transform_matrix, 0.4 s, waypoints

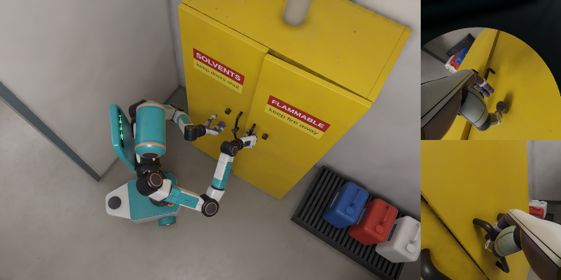R 617 55 1005, 29 77 -57, 94 -35 0, 0, tips 15 43 122, 21 56 121, 4 54 124, -13 61 121, -28 58 108. L 452 164 1001, 71 70 -1, -43 44 79, 43, tips 15 -19 122, 21 -76 123, 4 -76 123, -13 -77 120, -28 -79 107. Camera 224 -640 2613, 9 39 -92, 98 -19 1
right matrix: 0.202 0.937 0.286 0.617 0.538 -0.350 0.767 0.055 0.818 -0.001 -0.575 1.005; gripper: 0.000; thumb: 0.015 0.043 0.122; index: 0.021 0.056 0.121; middle: 0.004 0.054 0.124; ring: -0.013 0.061 0.121; little: -0.028 0.058 0.108
left matrix: -0.555 -0.429 0.713 0.452 0.559 0.442 0.701 0.164 -0.616 0.788 -0.005 1.001; gripper: 0.043; thumb: 0.015 -0.019 0.122; index: 0.021 -0.076 0.123; middle: 0.004 -0.076 0.123; ring: -0.013 -0.077 0.120; little: -0.028 -0.079 0.107

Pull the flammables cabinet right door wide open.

right matrix: 0.085 0.989 0.123 0.570 0.569 -0.149 0.808 -0.021 0.818 0.001 -0.576 1.006; thumb: 0.019 0.071 0.106; index: 0.020 0.040 0.115; middle: 0.005 0.042 0.118; ring: -0.012 0.054 0.118; little: -0.027 0.056 0.108
left matrix: -0.554 -0.430 0.713 0.451 0.560 0.442 0.701 0.163 -0.616 0.788 -0.004 1.001; thumb: 0.015 -0.018 0.122; index: 0.021 -0.077 0.122; middle: 0.004 -0.075 0.123; ring: -0.012 -0.077 0.120; little: -0.028 -0.078 0.107
